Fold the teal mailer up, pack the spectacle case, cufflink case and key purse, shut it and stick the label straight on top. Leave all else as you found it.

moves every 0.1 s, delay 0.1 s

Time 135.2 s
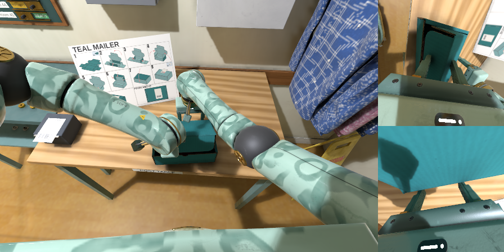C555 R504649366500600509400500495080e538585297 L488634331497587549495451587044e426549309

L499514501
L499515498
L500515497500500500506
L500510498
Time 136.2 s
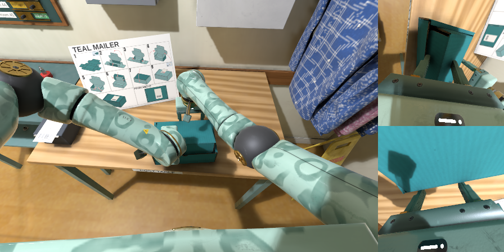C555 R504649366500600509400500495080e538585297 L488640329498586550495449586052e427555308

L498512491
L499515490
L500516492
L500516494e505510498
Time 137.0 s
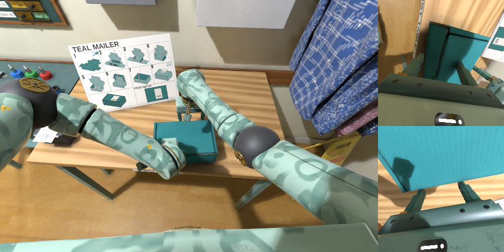C555 R506646366500600509400500495080e538585297 L488652325498587550495450586080e430562306

R527460497501497500500 L500504499
R538472483502494501500e523534477 L499498499500500500500
R547481474503493501500e526540469 L496477495501500500500
R549484470504492500460e523535467 L489455492503500501500
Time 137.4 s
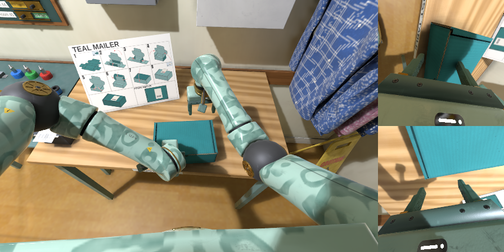C555 R517633363498599512401499489080e544592292 L487651325498586550496450586080e430563306

R548486469503492500460 L471457492506499501500
R545487471503493500460 L453473494508499501500e452492488
R530493481501496500482 L441490497509499502500e436511474
R511498492500498499500 L436500500509499502500e431519462
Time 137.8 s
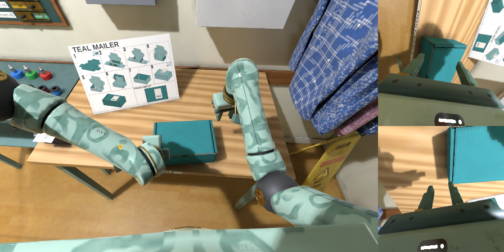C555 R537627351496598518402500479022e552606277 L470637322496581559496441581080e410557303

L433504502510498502500e432521451
L434504502512498503460e440515448
R500499500 L433503502513498503500e447508445
L435503501513498503500e454503444
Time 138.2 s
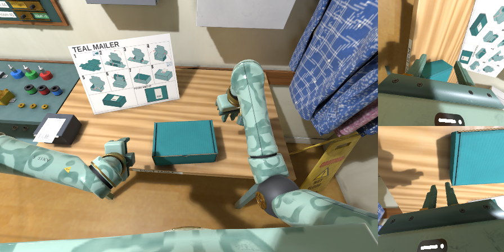C555 R538628350497598517402500478022e552606277 L443639323492570571496429570040e385563282

L434503502513498503500e462498446
L435503502513499503500e470494450
L436503501513499502500e477492457
L436503501513499502500
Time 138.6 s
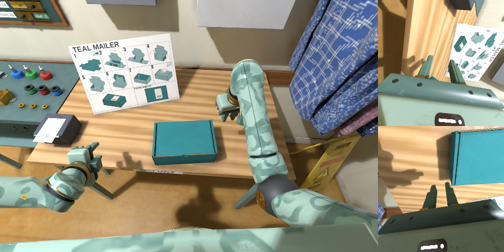C555 R538627350497598517402501478022e552606277 L415641325488556582497417556040e371561261

L437503501512499503500
L436502502512499503500
L436503501512499502500
L436503501512499502500e498500492
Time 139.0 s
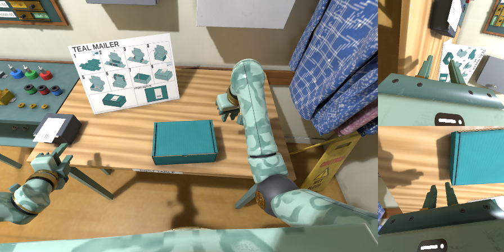C555 R538627350497598517402500478022e552606277 L392642325486542589499410543040e368558252

L436503500512499503500e501504498
L441502501512499503500
L463501500
L487500500503499500500
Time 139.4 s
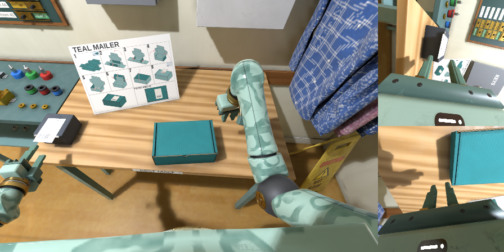C555 R538628350497599517402501478022e553606277 L365644326483526595502404527040e368560250

hold
hold
hold
hold
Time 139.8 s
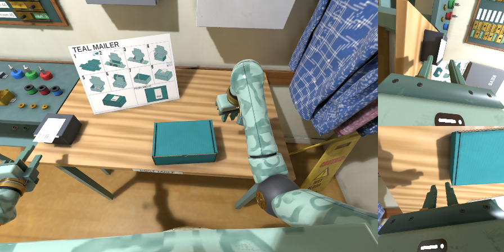C555 R538628350497598517402501478022e552606277 L365644326483525595501403526040e368561250

hold
R499499500
L501500500
L501500500
hold
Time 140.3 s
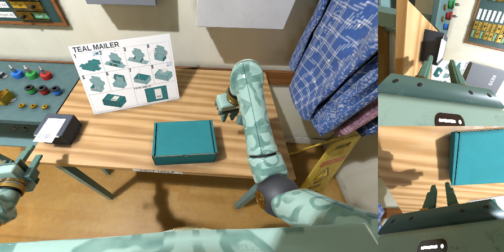C555 R537627350497598517402501478022e552606277 L365644326482525595501403526040e368561250

hold
L497504517
L493510533
L492511537
L494508530
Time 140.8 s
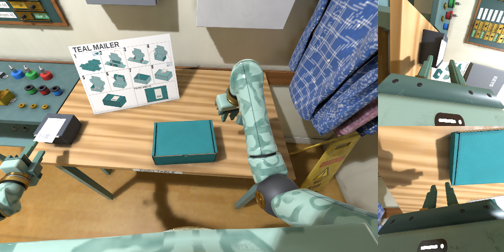C555 R537627350497598517402501478022e552606277 L363646335483525595501403526040e371565256

L497504517
L499501506
hold
L500499500500500500460
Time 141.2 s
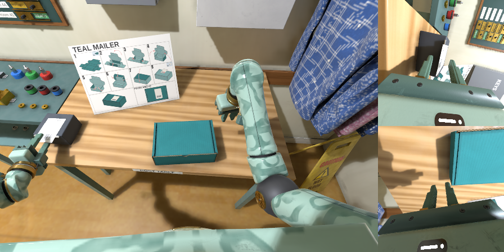C555 R537627350497598517402501478022e552606277 L362648341483525595501403526040e373567259

hold
hold
L500502499499500500500
hold
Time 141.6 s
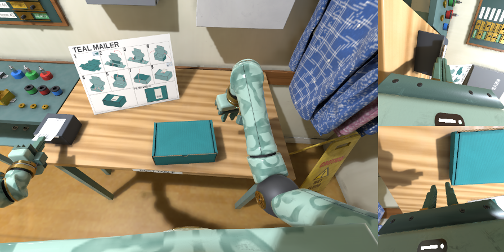C555 R537627350497598517402500478022e552606278 L362647342483524596501403525000e373567259

hold
L500503498
L500499497
L501494495
L501485492e491484493
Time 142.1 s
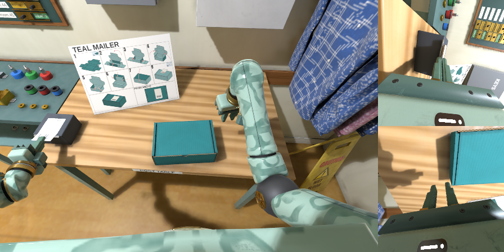C555 R537628350497599517402501478022e552606277 L362647341483525595501403525000e372566258

L502475490
L503463488
L503455487
L502467490
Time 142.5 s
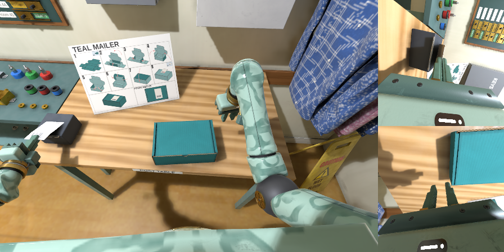C555 R537627350497598517402500478022e552606277 L363635336482526595501404527000e366554248

L501486496
hold
hold
hold
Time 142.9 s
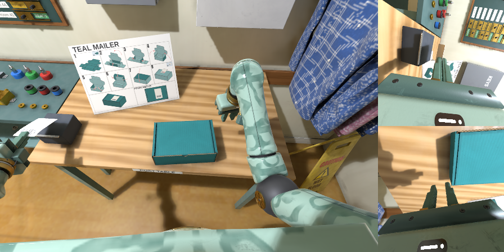C555 R537627350497599517402501478022e552606277 L363629335483526595501404526000e365552246

hold
hold
L500500499
hold
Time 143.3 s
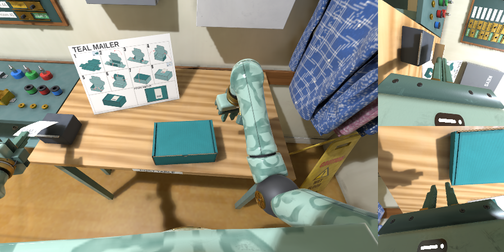C555 R537627350497598517402501478022e552606277 L363629335483526595502404526000e365552246

hold
hold
L526499500503500500500
L553498500505501501500
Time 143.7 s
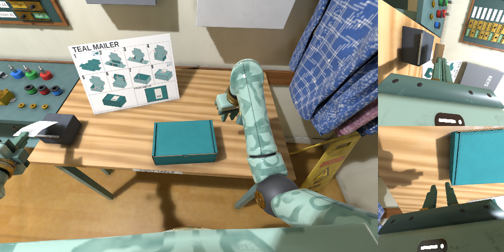C555 R537627350497598517402501478022e552606277 L363629335483526595502404526000e365552246

L566498500505501501500
L566498501504500500500
L565499501
L564500500499499498500
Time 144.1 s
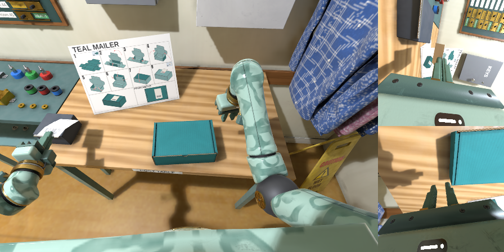C555 R537627350497598517402501478022e552606277 L391628335483519597502402520000e368560253

L564501500497498498500e516523525
L564501501496497498500e521526529
L565500502497496499500e527532529
L564500502499495500500e534539527
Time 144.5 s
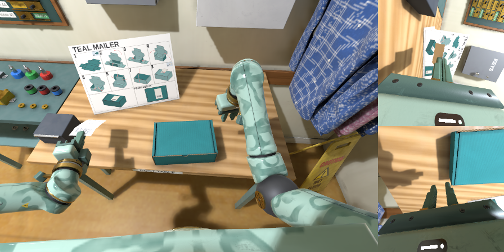C555 R537627350497598517402501478022e552606277 L418629335480524595499403524000e377571264

L564499501502495502500e542544524
R499500500 L564498501505496503500e548545519
R490502503 L563498501507497503500e552543514
R480504506 L564498501507498503500e556539511
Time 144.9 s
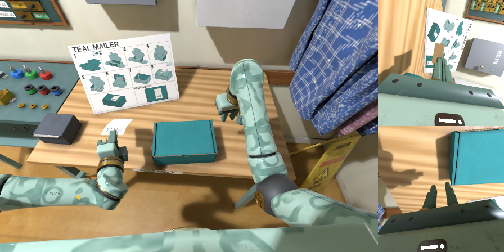C555 R537627351497599517402501478022e552606278 L445629335473520594500402521000e397590272

R474505508 L564499500505499502500e557533509
R473505508 L565499500503499501500e559527507
R473506508 L565500499500499500500e559520505
R474505508 L565502498497500499500e559514504
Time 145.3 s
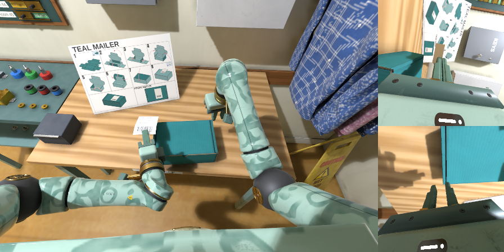C555 R526630354497599517402501478022e549603282 L472628335470513595502401515000e421602275

R474506508 L565504498493501498500e557509504
R476505507 L560504498490501497500e553505502
R484503505 L539502499493501497500
L515500499497501498500
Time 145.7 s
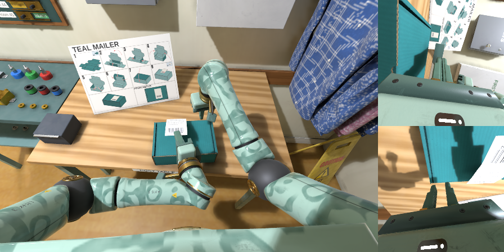C555 R516632357497599516402500478022e546599285 L498629334471524593499403525000e443604276

hold
hold
hold
L500500500
